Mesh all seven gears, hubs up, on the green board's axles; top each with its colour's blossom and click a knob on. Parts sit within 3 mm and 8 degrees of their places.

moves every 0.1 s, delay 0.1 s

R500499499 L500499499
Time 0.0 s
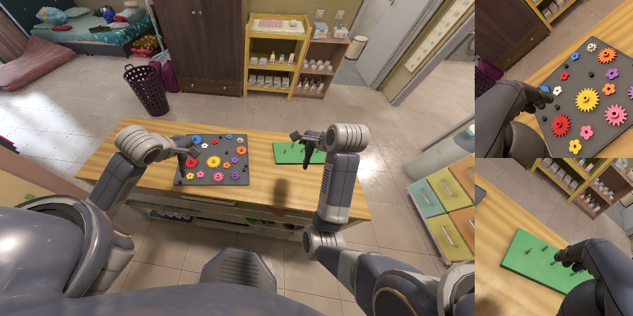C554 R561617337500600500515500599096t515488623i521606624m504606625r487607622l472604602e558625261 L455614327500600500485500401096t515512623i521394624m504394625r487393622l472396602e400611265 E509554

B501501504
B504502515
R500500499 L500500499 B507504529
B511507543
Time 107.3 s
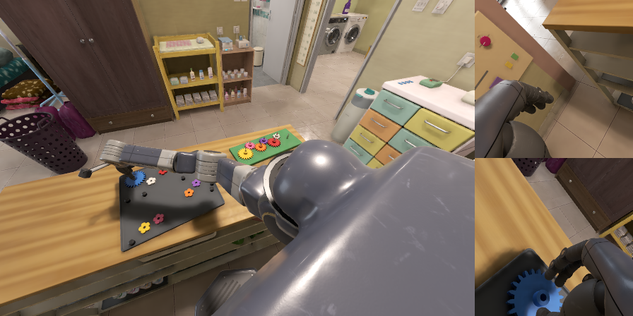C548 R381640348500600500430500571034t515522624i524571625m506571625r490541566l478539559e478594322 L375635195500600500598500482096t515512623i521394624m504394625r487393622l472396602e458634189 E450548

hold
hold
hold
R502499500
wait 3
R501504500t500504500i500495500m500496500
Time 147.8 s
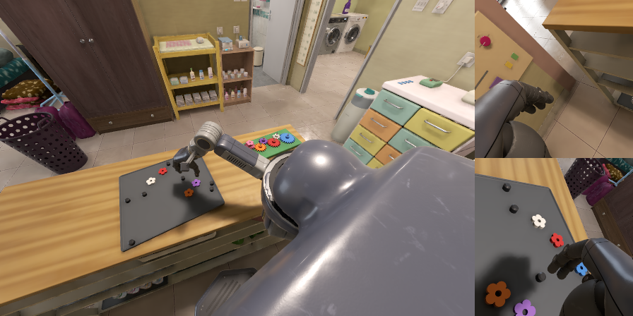C548 R448627340500600501405500531057t515511624i523582625m506583625r490540566l478539560e539614321 L375635196500600499598500482096t515512623i521394624m504394625r487393622l472396602e458634189 E450548

R494522476499490500500
R497533487
R499531494
R501520498e504507488
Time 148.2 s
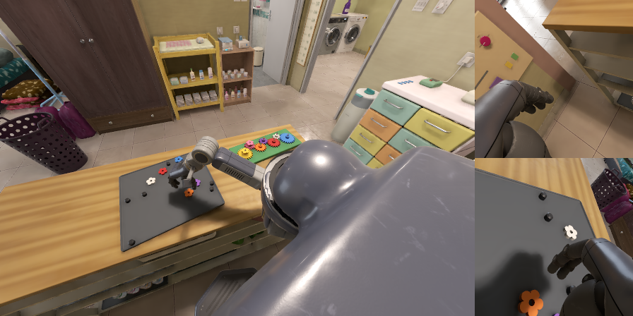C548 R445638331500600500402500519057t515511624i523582625m506583625r490540566l478539560e539619315 L374635196500600499598500482096t515512623i521394624m504394625r487393622l472396602e458634189 E450548

R501509500
hold
R501500500
hold
Rt500504500i500496500m500496500
R501502499t500505500i500495500m500495500
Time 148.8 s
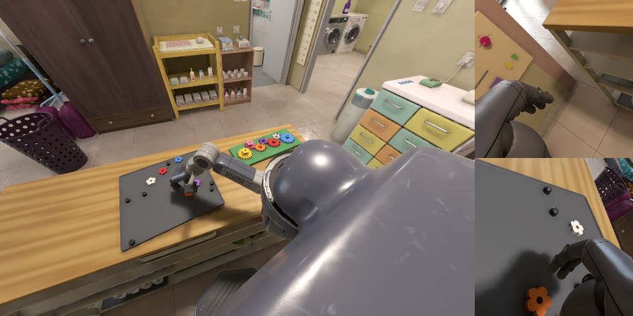C548 R446641331500600500402500519057t515511624i523582625m506583625r490540566l478539560e540621311 L374635196500600499598500482096t515512623i521394624m504394625r487393622l472396602e458634189 E450548

R501506500i500495500m500495500
R501512500t500504500i500495500m500495500
R501515500t500504500i500495500m500495500
R501513500t500504500i500495500m500495500
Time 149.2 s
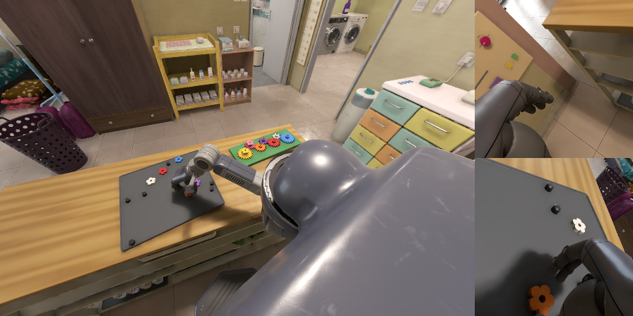C548 R446644331500600500402500519047t515515624i523577625m506578625r490540566l478539560e541622309 L374635196500600499598500482096t515512623i521394624m504394625r487393622l472396602e458634189 E450548

R501509500t500504500i500495500m500495500
Rt500504500i500495500m500495500
Rt499504500i500495500m500495500
Rt499505500i500495500m500495500
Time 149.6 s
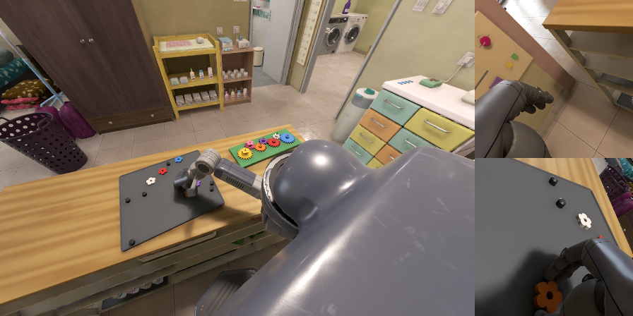C548 R446648331500600500402500519036t516519625i523570625m506571625r490540566l478539560e541623307 L374635196500600500598500482096t515512623i521394624m504394625r487393622l472396602e458634189 E450548

Rt499505500i500495500m500495500
R500501500t500506500i500495500m500495500
Rt500502500i500497500m500500499
Rt500508498m500498499l501500499
Rt500514497i499497499m500496498r500500497l501500497
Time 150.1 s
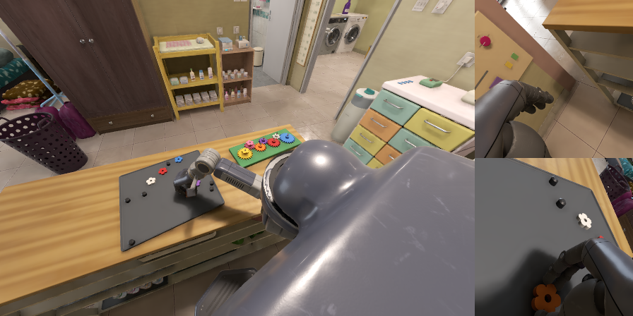C548 R446648331500600500402500519031t515520625i524565626m506566626r490540566l478539560e541623307 L374635196500600500598500482096t515512623i521394624m504394625r487393622l472396602e457634189 E450548

Rt501519496i499494498m500493498
Rt501516497r500500497
Rt501516497i499493498m500492498r500500497l501501497
hold
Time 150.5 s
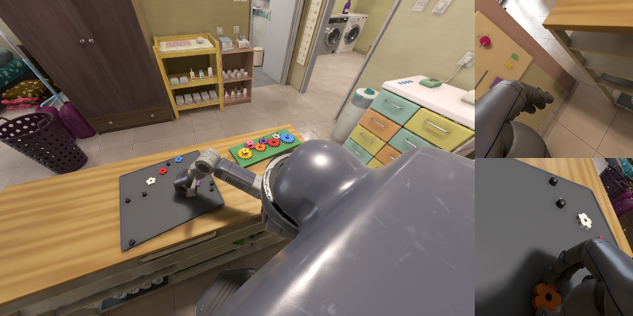C548 R446648331500600500402500519028t515522625i524565625m506566625r490540563l479539557e541623307 L374635196500600500598500482096t515512623i521394624m504394625r487393622l472396602e457634189 E450548

R500500500r500500497
R500494500r500501497l500500498
R501485500
R501471499r500501497l500500498
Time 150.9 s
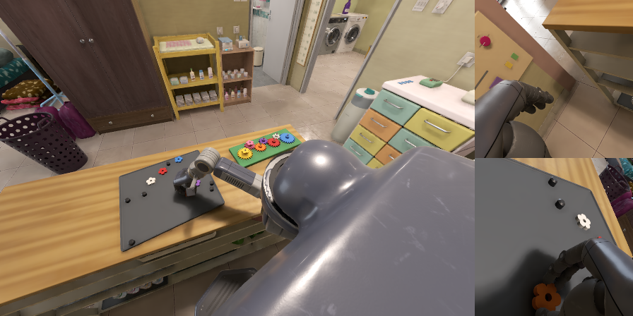C548 R446647331500600500402500519028t515522625i524565625m506566626r490541559l479540554e541623308 L374635196500600499598500482096t515512623i521394624m504394625r487393622l472396602e458634188 E450548

R501460500
R503457506500502500500e496481529
R506462515500505500500t502516496r500501499l500501499e498480527
R510477526500510500500
